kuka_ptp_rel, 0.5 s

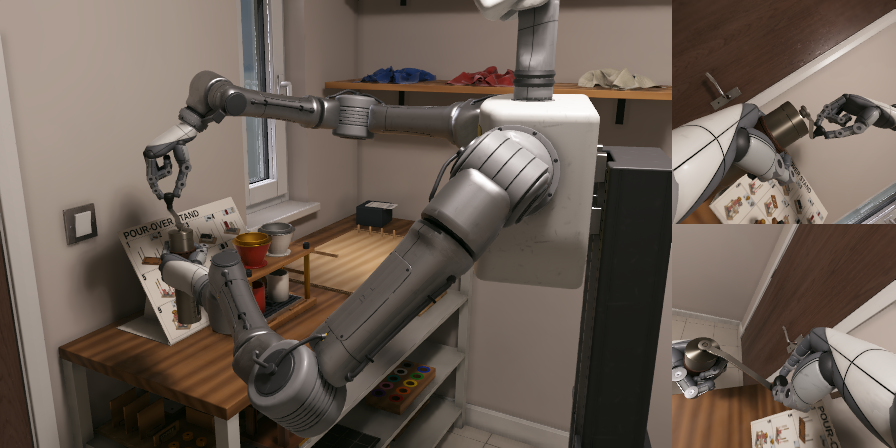R joints 81 39 -59 82 75 -66 20, 784 -52 1259, -1 0 -100, 77 64 -1, 6, tips 16 35 133, 16 68 135, 7 48 67, -11 46 60. L joints 34 32 -41 100 140 18 -5, 716 -4 1162, 33 -93 16, -94 -34 -9, 0, tips 18 -42 121, 22 -45 100, 6 -35 93, -9 -30 83. Torso joints 892. Base. Camera 35 1105 1564, 30 -91 -27, -95 -31 -1

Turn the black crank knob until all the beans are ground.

R: PTP_REL {A1 -2.55, A2 4.63, A3 1.13, A4 9.02, A5 -1.05, A6 -1.05, A7 4.05}
R: GRIP(0.0)
L: PTP_REL {A1 0.17, A2 -0.15, A3 -0.07, A4 -0.32, A5 0.01, A6 -0.05, A7 -0.01}
L: SET_thumb({thumb_x 0.4, thumb_y -1.6, thumb_z -1.8})
